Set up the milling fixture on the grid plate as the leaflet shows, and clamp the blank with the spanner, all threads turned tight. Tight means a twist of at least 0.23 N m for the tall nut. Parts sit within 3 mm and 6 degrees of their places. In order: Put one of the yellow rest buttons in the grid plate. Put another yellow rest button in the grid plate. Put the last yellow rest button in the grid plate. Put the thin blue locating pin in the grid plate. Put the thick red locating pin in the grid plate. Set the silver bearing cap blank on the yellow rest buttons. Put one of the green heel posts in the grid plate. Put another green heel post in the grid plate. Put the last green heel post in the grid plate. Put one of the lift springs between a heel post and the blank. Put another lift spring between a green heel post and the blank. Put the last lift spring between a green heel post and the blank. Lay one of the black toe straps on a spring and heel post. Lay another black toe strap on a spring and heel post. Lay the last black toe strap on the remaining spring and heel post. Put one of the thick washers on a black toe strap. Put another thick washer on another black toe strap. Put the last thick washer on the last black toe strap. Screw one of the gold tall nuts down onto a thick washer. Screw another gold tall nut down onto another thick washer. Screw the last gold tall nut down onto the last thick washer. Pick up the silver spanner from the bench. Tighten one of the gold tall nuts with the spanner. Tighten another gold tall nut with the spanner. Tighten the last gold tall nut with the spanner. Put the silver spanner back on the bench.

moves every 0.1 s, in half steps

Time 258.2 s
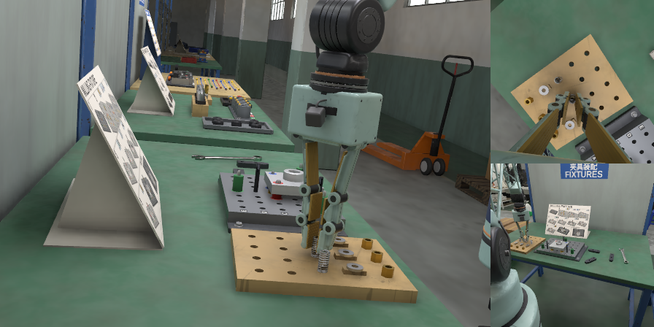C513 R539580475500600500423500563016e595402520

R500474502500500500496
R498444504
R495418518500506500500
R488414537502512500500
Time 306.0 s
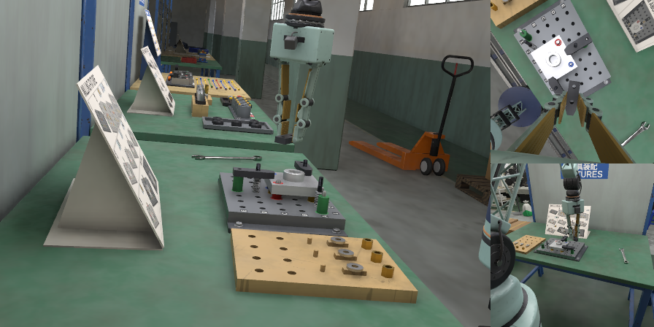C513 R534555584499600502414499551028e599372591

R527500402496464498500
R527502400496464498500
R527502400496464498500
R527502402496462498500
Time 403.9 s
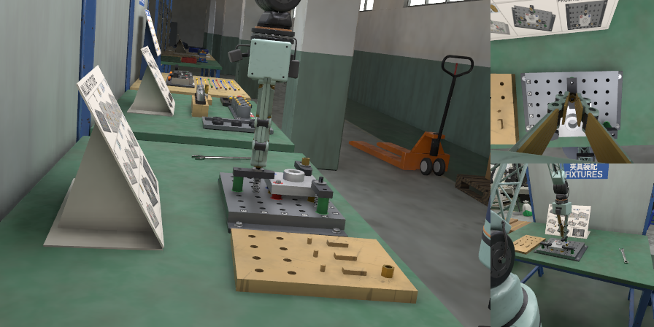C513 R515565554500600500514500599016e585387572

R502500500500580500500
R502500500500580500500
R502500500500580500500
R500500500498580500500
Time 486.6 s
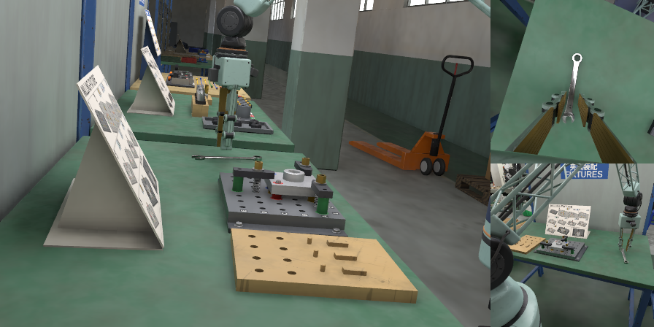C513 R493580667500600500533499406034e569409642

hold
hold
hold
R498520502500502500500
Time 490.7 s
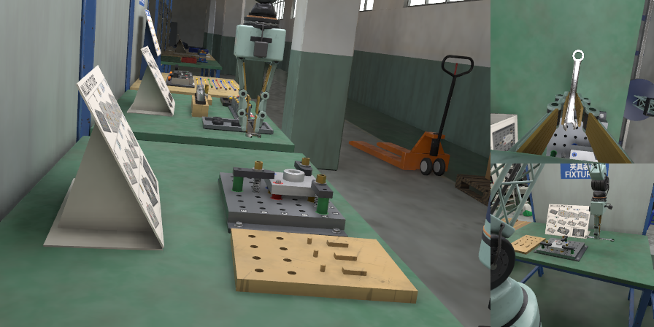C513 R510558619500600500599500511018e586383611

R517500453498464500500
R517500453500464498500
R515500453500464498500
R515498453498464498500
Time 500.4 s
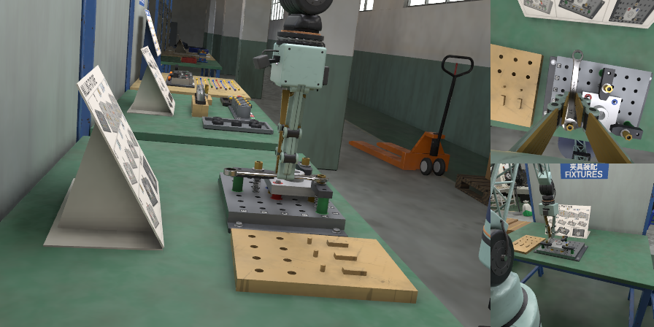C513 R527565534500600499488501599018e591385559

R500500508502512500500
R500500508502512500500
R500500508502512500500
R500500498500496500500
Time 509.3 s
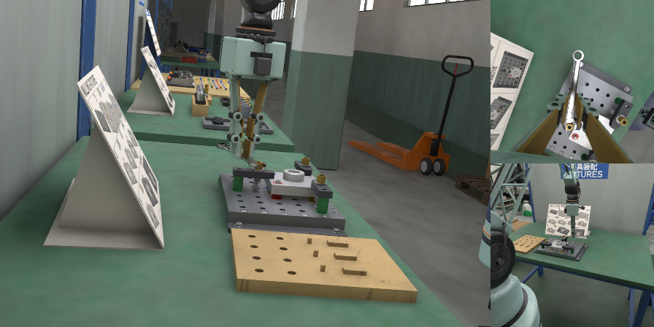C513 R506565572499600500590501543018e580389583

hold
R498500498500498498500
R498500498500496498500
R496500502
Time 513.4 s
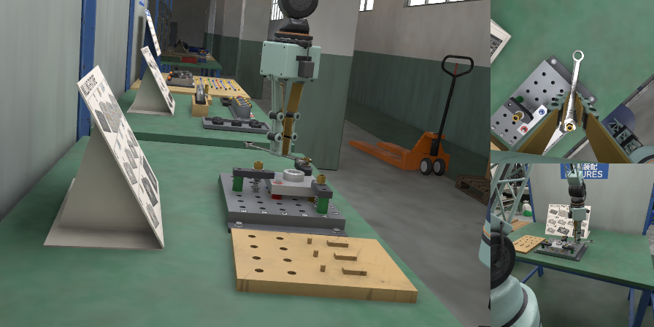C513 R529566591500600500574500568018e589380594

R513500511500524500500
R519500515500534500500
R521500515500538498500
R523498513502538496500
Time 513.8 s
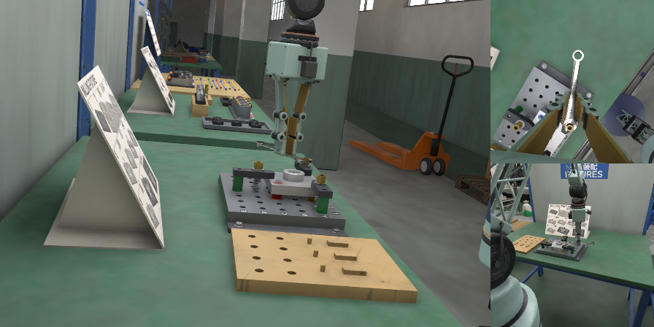C513 R532566594499600499586502551018e591378597

R525498511502538496500
R525498509502538496500
R525500509500538496500
R526500507500538496500
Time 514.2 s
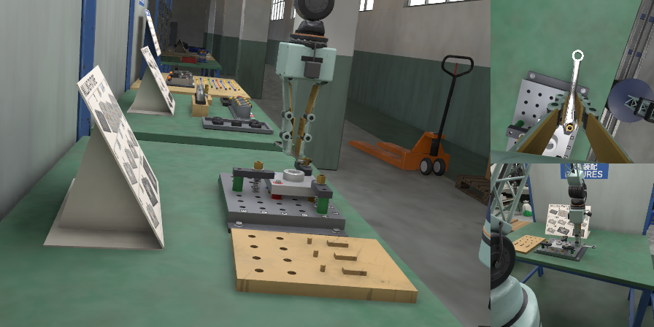C513 R538566596498600500598502521018e593376598

R526498505500538496500
R526498503500536496500
R520500501500528494500
R514500499500518494500
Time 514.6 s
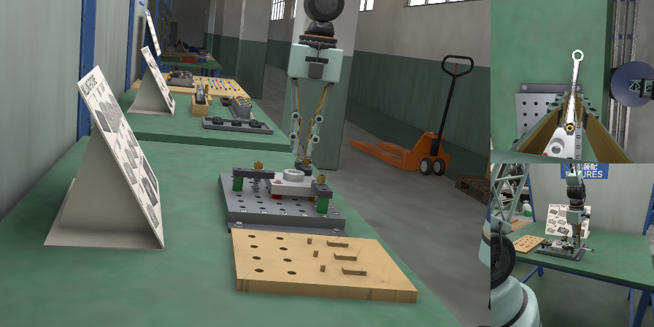C513 R543566597498600500600502495018e595375598

R510498499500512496500
R510498499498514496500
R510498499498514496500
R510498499500514498500
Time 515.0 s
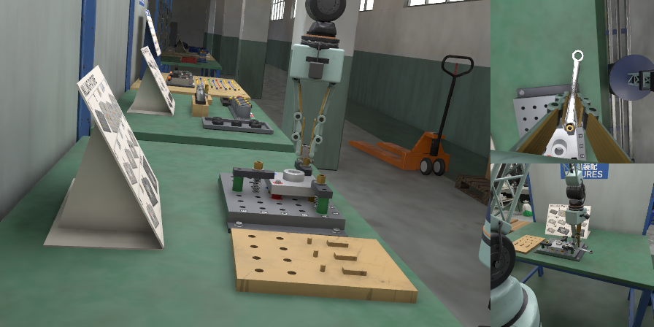C513 R544566597499600500599501486018e595374598

R518498497500524498500
R524498495498532498500
R520500495498526498500
R512498497498516496500
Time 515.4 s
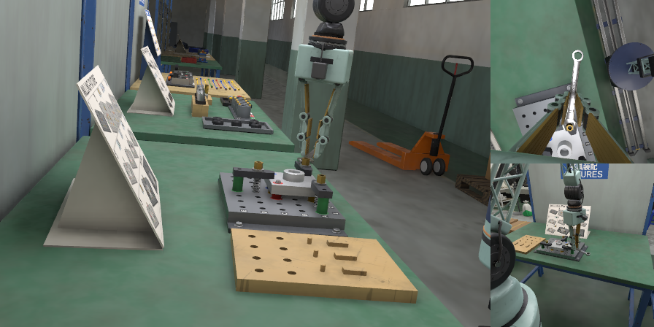C513 R548566596498600501595502469018e597373597

R508498498498510494500
R508500498500510496500
R508500498500512498500
R500498500500498500500
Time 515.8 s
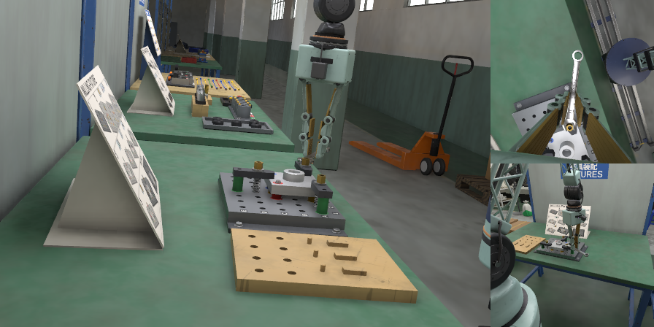C513 R549566596500600501592501461018e597373597

hold
hold
hold
R500500500
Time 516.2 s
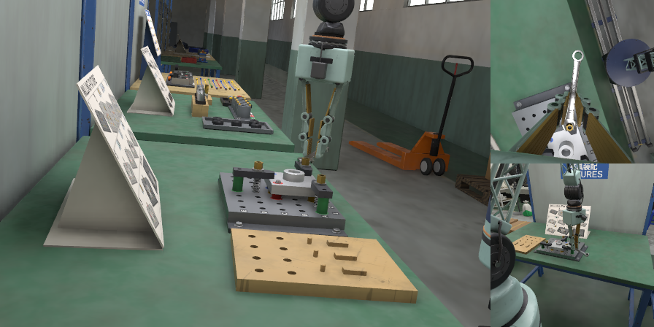C513 R549565596499600500593501463018e597373597

hold
R498500500500498498500
R496500502500496498500
R498500506500496500500
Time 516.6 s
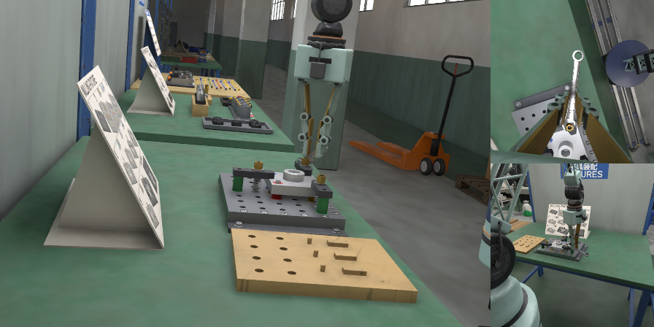C513 R549566596501600500593499464018e597373597

R500498508
R501498514
R501498518
R501500520
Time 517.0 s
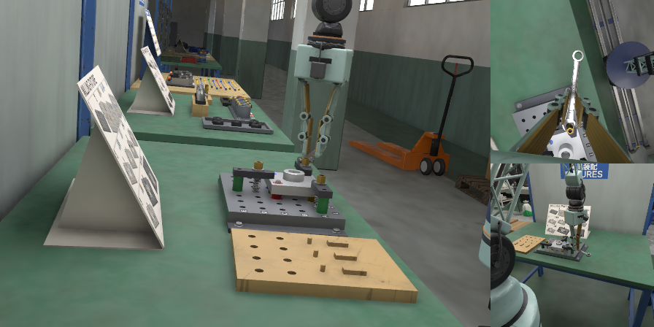C513 R549566599500600500594500466018e597373599

R501496516
R495478514500502502500
R487460519500506500500
R464464544500518500500
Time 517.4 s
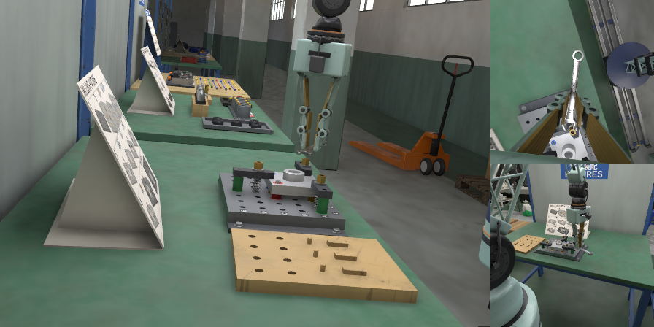C513 R548561603500600500593500464018e600371602

R440480569500528500500
R430492584500532498500
R429494586502532500500
R428498584504532502500
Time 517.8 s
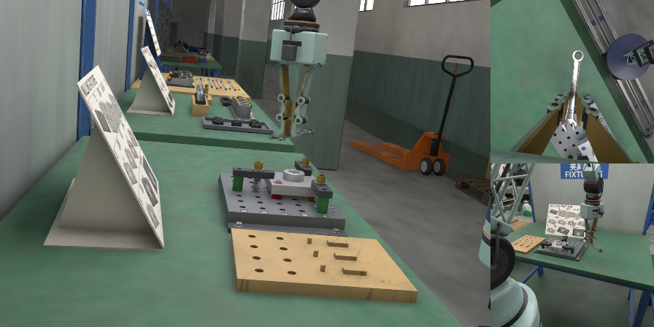C513 R534558619502600498582498443018e596374613

R428498584504532504500
R428500584504532504500
R428502584504532504500
R428508584504532504500
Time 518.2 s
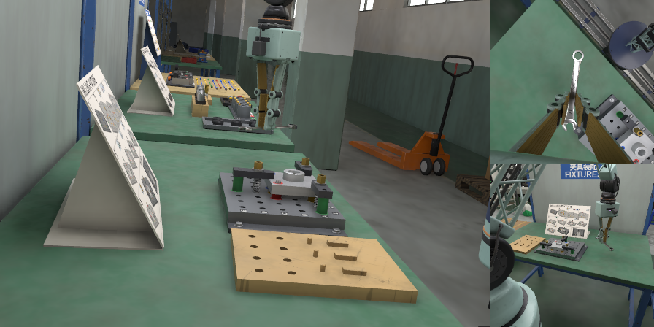C513 R518558637502600498566498425018e589381623

R428512584504532504500
R432522584504532504500
R432534580504532504500
R436550576504530504500
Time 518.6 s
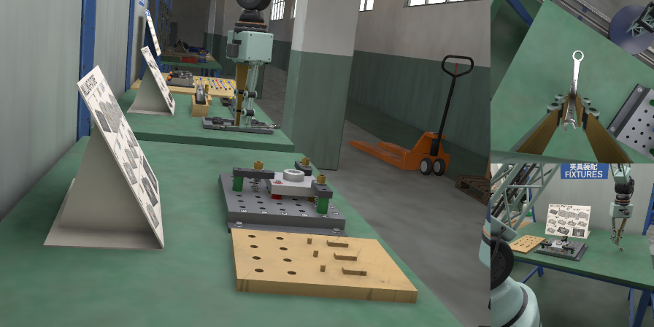C513 R503562656502600499546498411018e580393634

R444564567504524504500
R459578550504518506500
R470584534504514506500
R483572517
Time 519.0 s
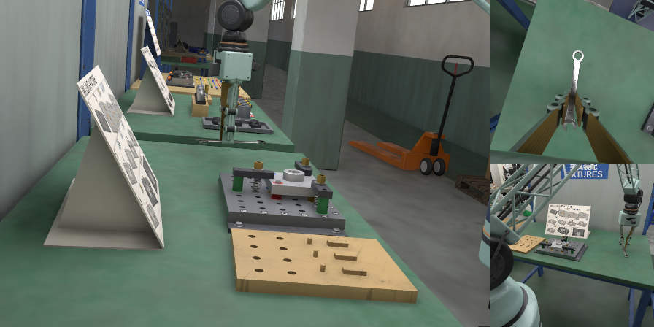C513 R494578667502600499532498405018e570408642

R494552506
R500532498502500504500
R500520498
R500514498
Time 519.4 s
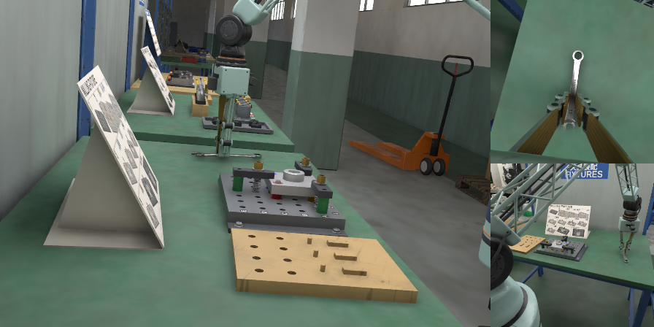C513 R493586668500600500531500405018e567413643

R502512498
hold
R500502500
hold
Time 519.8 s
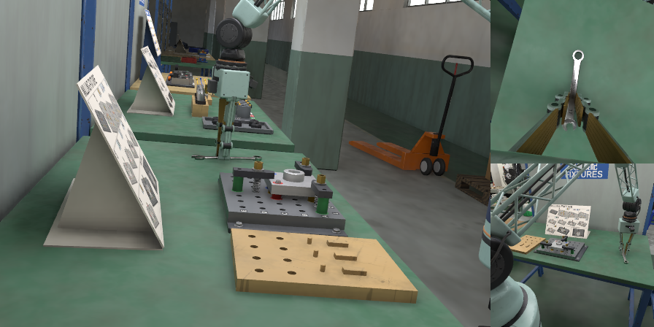C513 R493588668500600500531500405018e566414643

hold
R500500500500500500514
hold
hold
hold
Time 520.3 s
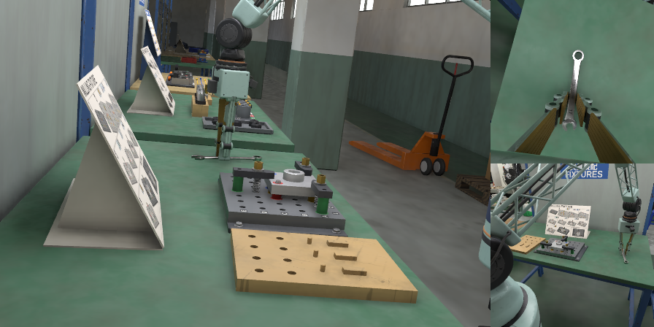C513 R493588668500600500531500405024e566414643

hold
hold
R500490500
R500470500
R500446500500500500528
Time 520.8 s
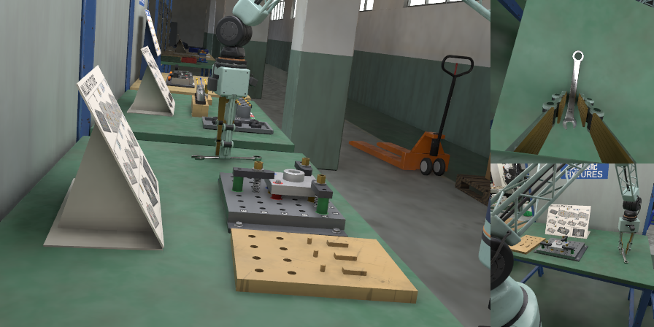C513 R493585668500600500531500405032e567412643

R500426500
R500410500
R500400500
R500400500
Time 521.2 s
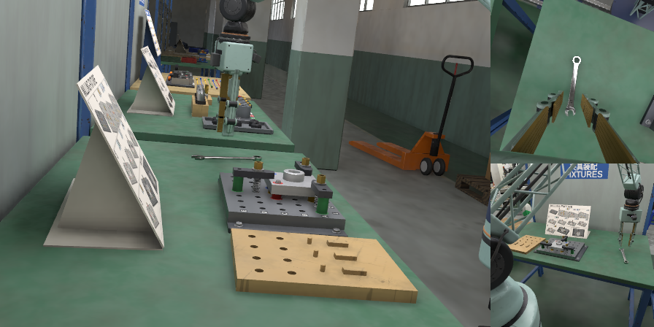C513 R493566668499600501531501405056e575401640

R498406500
R498424500
R500448500
R500472500
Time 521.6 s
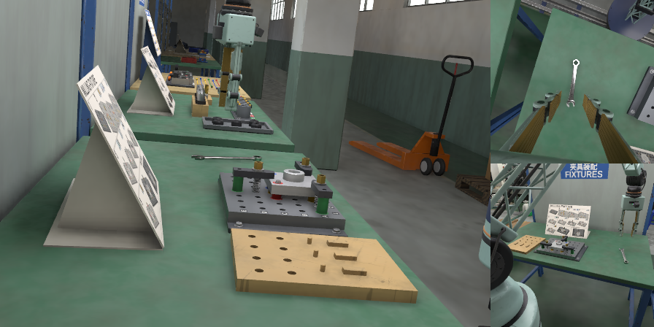C513 R493551668499600501531501405060e582393638

R500488500
hold
hold
hold
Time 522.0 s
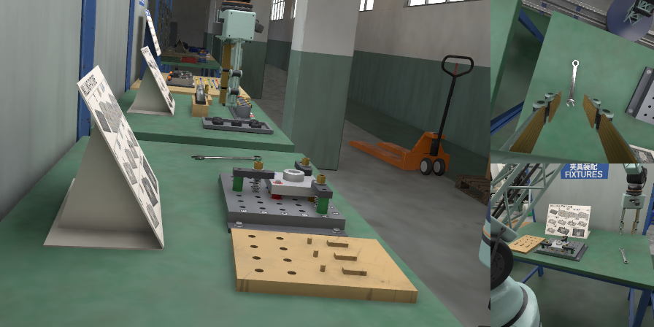C513 R493548668500600500531500405060e582392638

hold
hold
hold
hold
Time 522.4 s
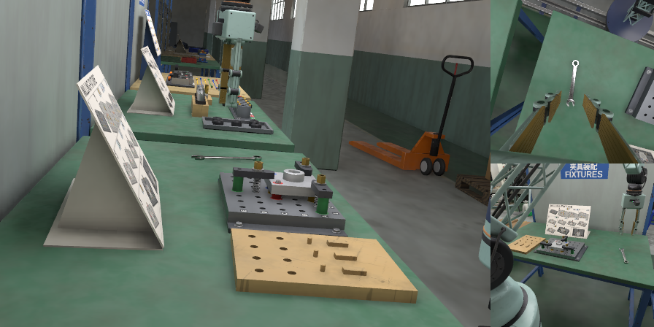C513 R493548668500600500531500405060e582392638

hold
hold
hold
hold
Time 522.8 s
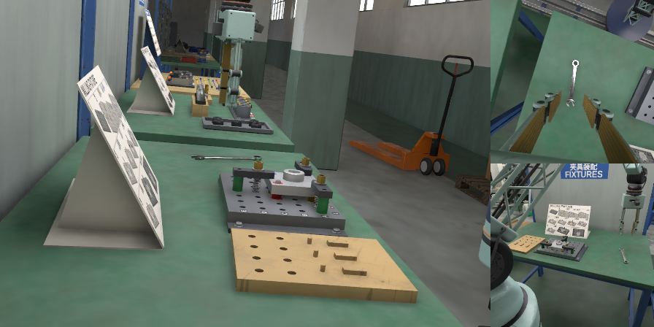C513 R493548668500600500531500405060e582392638

done
